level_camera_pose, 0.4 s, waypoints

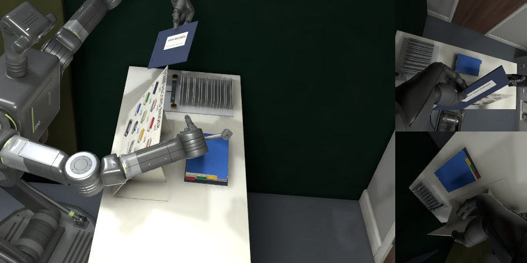R 64 1098 1211, -21 4 98, 18 98 0, 35, tips 15 22 124, 24 71 126, 7 72 125, -10 41 66, -21 39 59. L 13 947 1536, -25 51 -82, -75 -64 -17, 0, tips 14 -41 124, 24 -54 125, 6 -54 125, -10 -43 56, -22 -42 51. Base. Camera 1383, 6 68 73, 100 -9 0
R516775553479504598518598500035t500500500i500500500m500500500r500500500l500500500 L503737634475551418425436483000t500500500i500500500m500500500r500500500l500500500 B500500500

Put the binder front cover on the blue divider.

R489753562449536578541590486035l499500499 L477757619444525421464407497000t503480492i498510496m499509496
